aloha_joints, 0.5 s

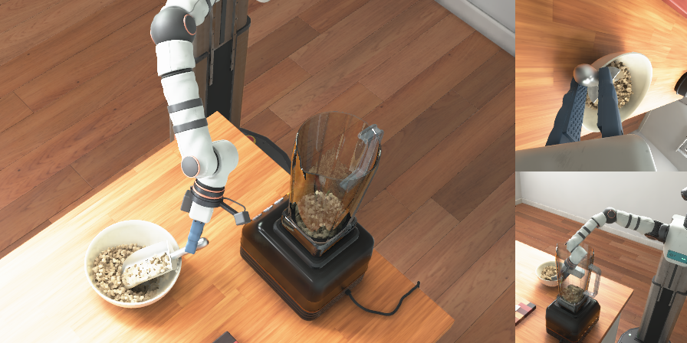R joints -49 119 67 -83 37 -28, 422 -564 137, 19 -50 -85, 47 -71 52, 21. Torso joints 899. Camera 1046 -1168 1661, -36 45 -82, 71 70 8
[-0.863, 2.083, 1.177, -1.447, 0.647, -0.487, 0.22, 0.899]

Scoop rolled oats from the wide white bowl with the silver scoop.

[-0.868, 2.094, 1.180, -1.438, 0.645, -0.481, 0.00, 0.899]
